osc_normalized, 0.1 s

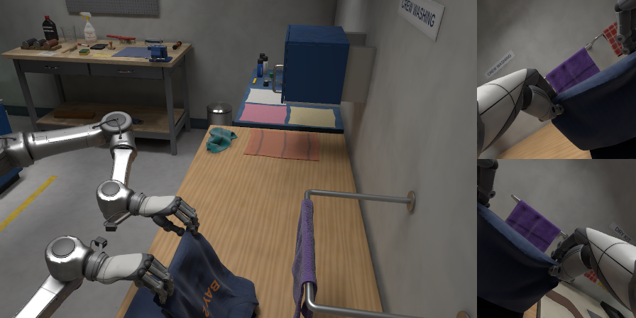R 748 -107 1064, 67 -3 -74, 74 -3 67, 5, tips 16 37 135, 27 58 135, 8 59 137, -11 54 131. L 755 86 1065, 67 -3 -74, -74 3 -67, 3, tips 17 -44 134, 20 -64 136, 6 -62 135, -11 -57 132. Base. Camera 980 -655 1749, -11 85 -51, 99 13 1

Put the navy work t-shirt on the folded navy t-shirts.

[-0.020, 0.000, -0.020, -0.002, -0.012, 0.000, 1.00, 0.000, 0.000, 0.000, 0.000, 0.000, 0.000, 0.000, 0.000, 0.000, 0.000, 0.000, 0.000, -0.021, -0.002, -0.020, -0.001, -0.015, -0.001, 1.00, 0.000, 0.000, 0.000, 0.000, 0.000, 0.000, 0.000, 0.000, 0.000, 0.000, 0.000, 0.000, 0.000, 0.000, 0.000]
